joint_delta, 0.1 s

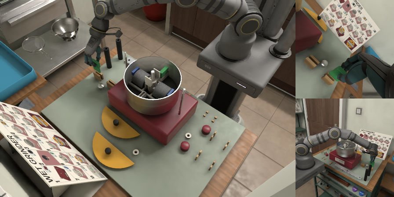R joints 46 57 -13 59 53 51 -81, 483 -412 113, -1 0 -100, 100 0 -1, 10, tips 12 26 104, 20 49 105, 5 49 105. Torso joints 570. Base. Camera 883 211 828, -45 -38 -81, -64 76 0

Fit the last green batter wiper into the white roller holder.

R500498499495497508501490t501509498i499496499m499497499 B500500500
